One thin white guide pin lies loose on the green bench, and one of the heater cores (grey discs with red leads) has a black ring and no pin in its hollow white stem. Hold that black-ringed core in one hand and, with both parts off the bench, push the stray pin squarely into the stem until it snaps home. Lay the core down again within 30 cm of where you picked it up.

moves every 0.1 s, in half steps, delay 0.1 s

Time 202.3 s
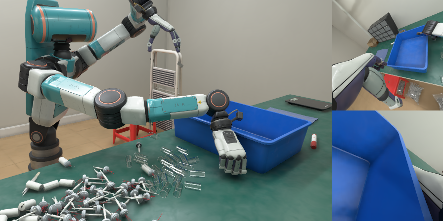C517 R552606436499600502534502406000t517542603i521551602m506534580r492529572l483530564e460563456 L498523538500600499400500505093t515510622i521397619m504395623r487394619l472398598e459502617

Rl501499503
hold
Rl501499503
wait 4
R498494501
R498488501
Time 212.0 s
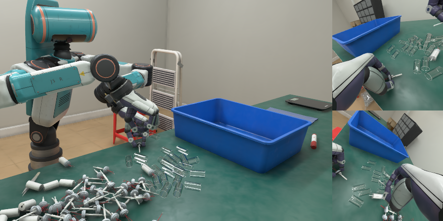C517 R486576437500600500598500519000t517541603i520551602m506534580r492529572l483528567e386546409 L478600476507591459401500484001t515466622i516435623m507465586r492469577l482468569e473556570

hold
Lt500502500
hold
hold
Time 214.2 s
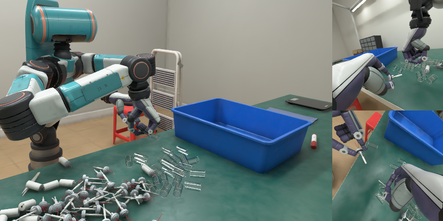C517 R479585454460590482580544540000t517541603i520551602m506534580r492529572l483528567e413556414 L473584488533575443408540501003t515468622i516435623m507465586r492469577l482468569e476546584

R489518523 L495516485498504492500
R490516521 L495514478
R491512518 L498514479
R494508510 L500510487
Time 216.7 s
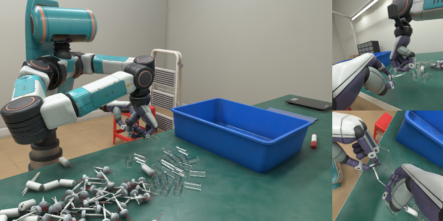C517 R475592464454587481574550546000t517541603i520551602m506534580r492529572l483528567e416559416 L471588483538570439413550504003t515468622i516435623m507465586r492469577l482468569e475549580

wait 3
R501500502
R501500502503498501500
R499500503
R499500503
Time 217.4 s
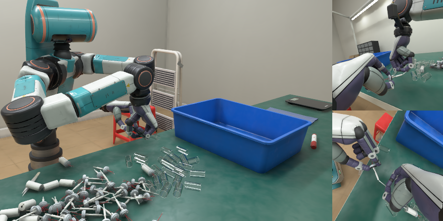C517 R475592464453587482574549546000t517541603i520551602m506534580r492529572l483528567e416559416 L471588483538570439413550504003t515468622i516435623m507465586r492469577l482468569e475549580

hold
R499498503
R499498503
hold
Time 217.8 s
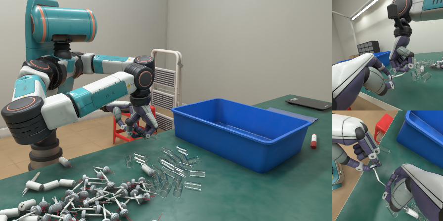C517 R475592464453587482573549547000t517541603i520551602m506534580r492529572l483528567e416560416 L471588483538570439413550504003t515468622i516435623m507465586r492469577l482468569e475549580

hold
hold
R497500499500510500500
R494500496499522503500
R491500496499528503500
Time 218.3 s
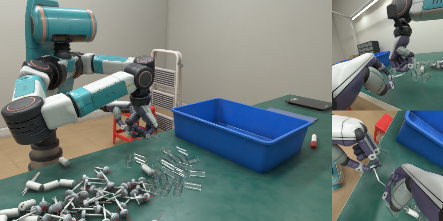C517 R475592464453587483575549545000t517541603i520551602m506534580r492529572l483528567e416560416 L471588483538570439413550504003t515468622i516435623m507465586r492469577l482468569e475549580

R492498497501528502500
R492498497501528502500
R492498497499528503500
R490500498498528501500
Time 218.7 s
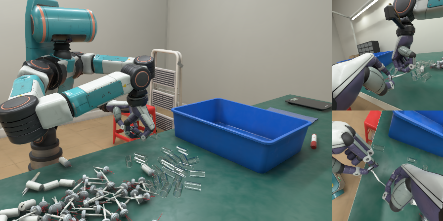C517 R473592464449586494581551528000t517541603i520551602m506534580r492529572l483528567e413559415 L471588483538570439413550504003t515468622i516435623m507465586r492469577l482468569e475549580

R491500500500526500500
R494498501501522502500
R496498500501516502500
R496498502500510500500
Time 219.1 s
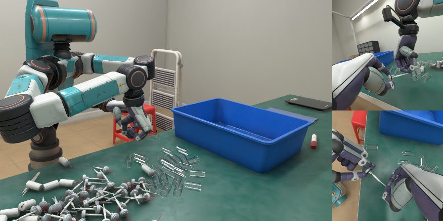C517 R471592464447585504585552512000t517541603i520551602m506534580r492529572l483528567e410558414 L471588483538570439413550504003t515468622i516435623m507465586r492469577l482468569e475549580

hold
R499500503500502500500
hold
hold
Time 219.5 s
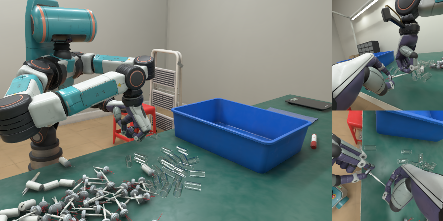C517 R471592465448585506585552507000t517541603i520551602m506534580r492529572l483528567e410558413 L471588483538570439413550504003t515468622i516435623m507465586r492469577l482468569e475549580

hold
R500498504
R499498507
R500498509
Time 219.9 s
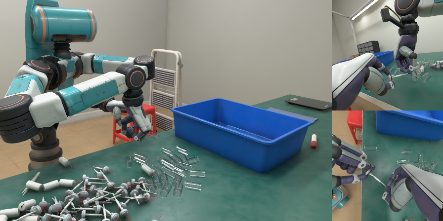C517 R471592465447585507585552507000t517541603i520551602m506534580r492529572l483528567e410558414 L471588483538570439413550504003t515468622i516435623m507465586r492469577l482468569e475549580

R500498509
R498498510
R498498510
R500498509
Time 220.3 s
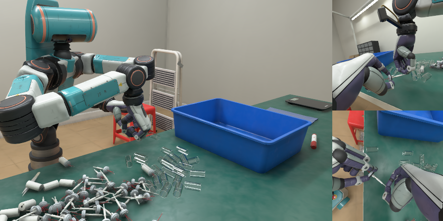C517 R471592467447585506585552507000t517541603i520551602m506534580r492529572l483528567e411558414 L471588483538570439413550504003t515468622i516435623m507465586r492469577l482468569e475549580

R499498507
R498498505
R500498504
hold
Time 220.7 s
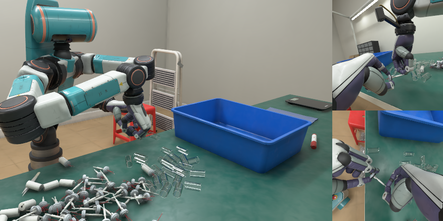C517 R471592468447585506585552507000t517541603i520551602m506534580r492529572l483528567e412559414 L471588483538570439413550504003t515468622i516435623m507465586r492469577l482468569e475549580

hold
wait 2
Rt500502499i500498498l501500502
Rt500500499i500500499r500500499l500500501
Rt500499500i500501500r501500500l500500499
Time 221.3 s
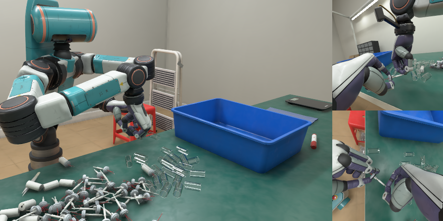C517 R471592469447585506585552507000t517541603i520551602m506534580r492529572l483528567e412559414 L471588483538570439413550504003t515468622i516435623m507465586r492469577l482468569e475549580

Rt500498500i500502500r500500501l500500499
Rt500497501i500502501r499500500
Ri500502501r499500500
Rt500496501i500503501
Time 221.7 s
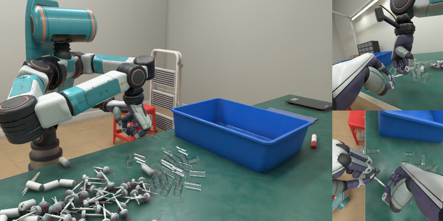C517 R471592469447585506585552507000t517539603i520553602m506534580r492529573l482528566e412559414 L471588483538570439413550504003t515468622i516435623m507465586r492469577l482468569e475549580

Rt500493500i499508502m500501503r500501502l500502502
Rt500493501i498509502m500502505r500501503
Rt500496500i498506501m500502505
Rt501500500m500501504r499501503l501501501
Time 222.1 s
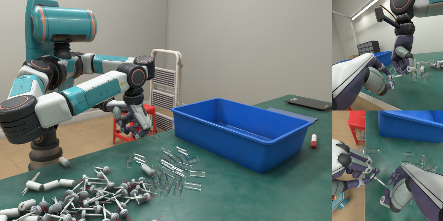C517 R471592469447585506585552507000t517533604i519561604m506535583r492530575l482529567e412559414 L471588483538570439413550504003t515468622i516435623m507465586r492469577l482468569e475549580

Rl501501501
Rt500501500
Rl500501501
hold
Rl500501501
Rl500501501
hold
R498500492l500501501
R498500483l500501501
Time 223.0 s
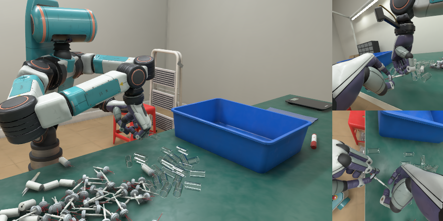C517 R471592469447585506585552507001t517533604i518563604m506536586r491531578l482531569e412559414 L471588483538570439413550504003t515468622i516435623m507465586r492469577l482468569e475549580

R499500476
R500502478
R503504483
R505506493
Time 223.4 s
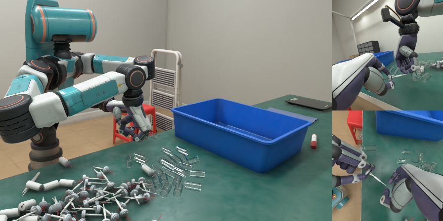C517 R471592464447585507585552507001t517533604i518563604m506536586r491531578l482532570e410558413 L471588483538570439413550504003t515468622i516435623m507465586r492469577l482468569e475549580

R510512497
R512514501
R513512503
R508508503
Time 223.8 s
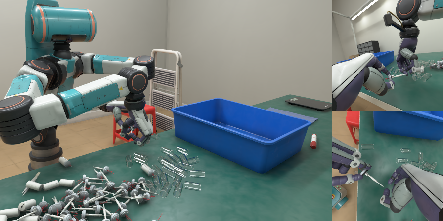C517 R473594463447585507585552508002t517533604i518563604m506536586r491531578l482532570e410559414 L471588483538570439413550504003t515468622i516435623m507465586r492469577l482468569e475549580

R504504503
hold
hold
hold
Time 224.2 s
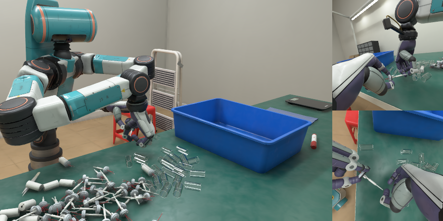C517 R474596464447585506585552507002t517533604i518563604m506536586r491531578l482532570e411560414 L471588483538570439413550504003t515468622i516435623m507465586r492469577l482468569e475549580

hold
hold
hold
R498498501
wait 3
R501502502
R504506504
R503506505
R502502504
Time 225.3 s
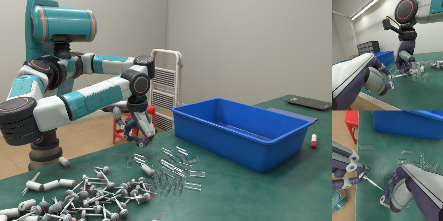C517 R475596464447585506585552507002t517533604i518563604m506536586r491531578l482532570e412560414 L471588483538570439413550504003t515468622i516435623m507465586r492469577l482468569e475549580

R500500504
R500498509
R498498510
R499498507
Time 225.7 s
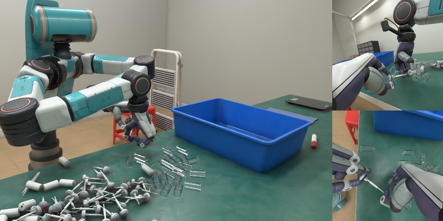C517 R475597465447585507585552508002t517533604i518563604m506536586r491531578l482532570e413560415 L471588483538570439413550504003t515468622i516435623m507465586r492469577l482468569e475549580

R500498504
hold
hold
hold
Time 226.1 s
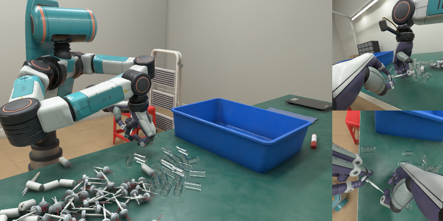C517 R475597466447585506585552507002t517533604i518563604m506536586r491531578l482532570e413561415 L471588483538570439413550504003t515468622i516435623m507465586r492469577l482468569e475549580

Lt500495498i500504499m500499500
Lt501491497i501509498m500500497r500501497l501500498
Lt501487495i502513497m500502496r500501496l501501496
Rt501501501 Lm500502496r500501496l502501496
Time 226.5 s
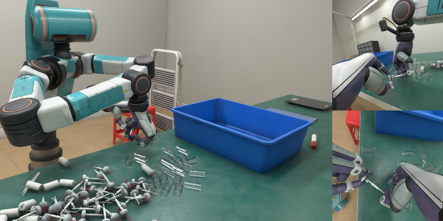C517 R475596466447585507585552508002t517533604i518563604m506536586r491531578l482532570e413561415 L471588483538570439413550504002t515467622i515436622m507464585r492469577l482468569e475549580

Lm500502496r500501496l502500496
Lt502489496m500501496r500501496l501500496
Lt502490497m500501496r500501496l501501496
Lm500501496r500501496l501501496
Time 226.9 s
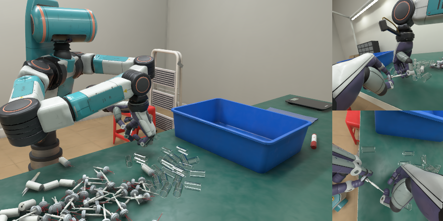C517 R475596466447585507585552507001t518534605i518563604m506536586r491531578l482532570e413561415 L471588483538570439413550504000t515466621i516436622m507467579r492470572l483469563e475549580

Lm500501496r500501496l501500497
Lt501491497i501510498m500501496r500501496l500500498
Rt500499499 Lt501492498i501508499m500501496r500500496l501500503
Ll501500503
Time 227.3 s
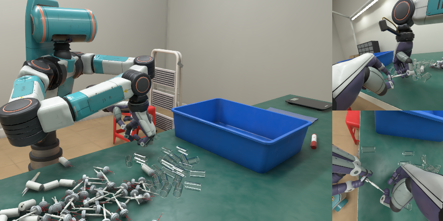C517 R475596466447585507585552507001t518534605i518563604m506536586r491531578l482532570e413561415 L471588483538570439413550504000t515466622i515436622m507468574r492472567l483470559e475549580

hold
Li501507499l501500503
hold
hold
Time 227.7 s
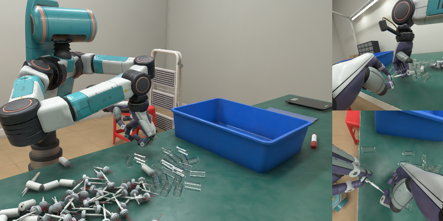C517 R475596466447585507585552508001t517533604i518563604m506536586r491531578l482532570e413561415 L471588483538570439413550504000t515467622i516437622m507468572r492472568l484470560e475549580

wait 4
R498500496
R499500494t501500501
R497498495
R497496499t500501500
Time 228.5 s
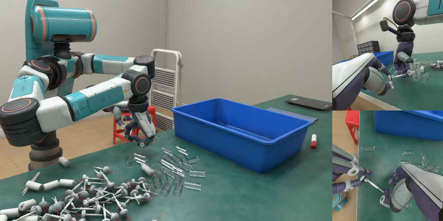C517 R475597466447585506585552508002t518533604i518563604m506536586r491531578l482532570e413560415 L471588483538570439413550504000t515468622i516437622m507468572r492471568l484470560e475549580

R497496504t499500500
R499498507
R500498509
R500498509
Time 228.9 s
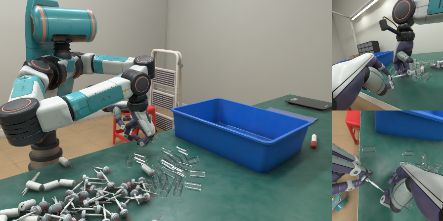C517 R475596466447585507585552507001t517533604i518563604m506536586r491531578l482532570e413560415 L471588483538570439413550504000t515467622i516437622m507468572r492471568l484470560e475549580

R499498507t501500500
R498498505
hold
hold
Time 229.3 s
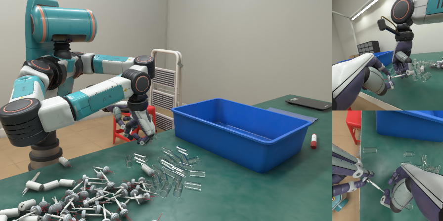C517 R475596468447585506585552508001t517533604i518563604m506536586r491531578l482532570e414561415 L471588483538570439413550504000t514467622i516437622m507468572r492471568l484470560e475549580

R501500497
R501500493t502500499
R499500489
R499500489
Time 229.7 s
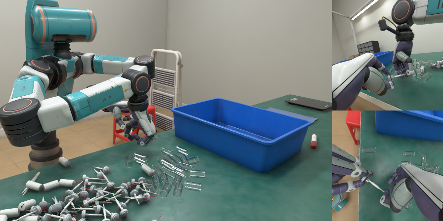C517 R475596467447585507585552508001t517533604i518563604m506536586r491531578l482532570e413561415 L471588483538570439413550504000t514467622i516437622m507468572r492471568l484470560e475549580

hold
R499498498t499500500
Rt499500501
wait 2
R499498503
R501496506
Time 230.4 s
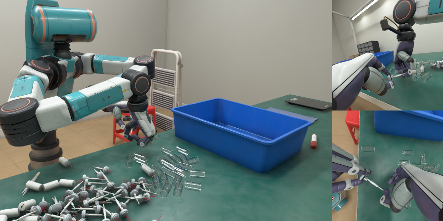C517 R475596465447585506585552507002t517533604i518563604m506536586r491531578l482532570e413560415 L471588483538570439413550504000t515467622i516437622m507468572r492471568l484470560e475549580

R502498508
R500498509
R497498508
R499498507
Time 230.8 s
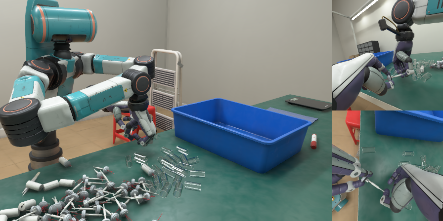C517 R475596467447585507585552507002t517533604i518563604m506536586r491531578l482532570e414561415 L471588483538570439413550504000t515467622i516437622m507468572r492471568l484470560e475549580

hold
hold
R500500496
R500500491
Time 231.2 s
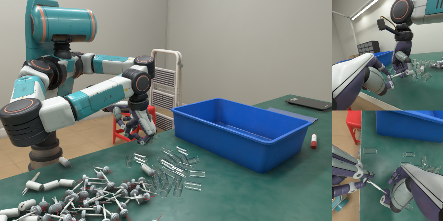C517 R475596468447585506585552508002t517533604i518563604m506536586r491531578l482532570e414561415 L471588483538570439413550504000t515467622i516437622m507468572r492471568l484470560e475549580

R498500487
R498498487
R501498493e496492497
hold
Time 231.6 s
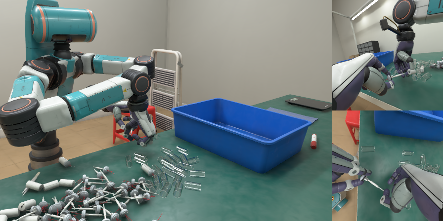C517 R475596465447585506585552508002t517533604i518563604m506536586r491531578l482532570e413560415 L471588483538570439413550504000t515467622i516437622m507468572r492471568l484470560e475549580

hold
hold
R498494492 L499498507501500502500
R499488480 L500500513501500506500
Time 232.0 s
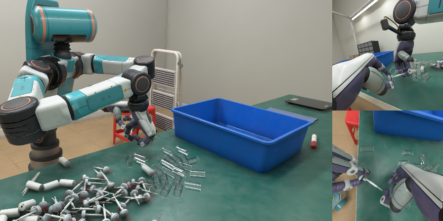C517 R475596465447585506585552507002t517533604i518563604m506536586r491531578l482532570e413560415 L471588483538570439413550504000t515467622i516437622m507468572r492471568l484470560e475549580

R501478466 L503502510501498515500e502496517
R503472456 L507506501504498525500e501498515
R502466450 L514512488505498531500
R503464447 L520518481506496535500
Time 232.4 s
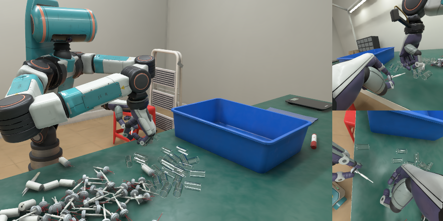C517 R475592458448585507585552507002t517533604i518563604m506536586r491531578l482532570e410557414 L472589485530575441408540504000t515467622i516437622m507468572r492471568l484470560e476549583

R503462447 L520518481506496535500e500508500
R501462448 L516514483505498533500e500504500
R500464455 L513510487504498530500e500506500
R502468463 L510510488504498525500e499506498
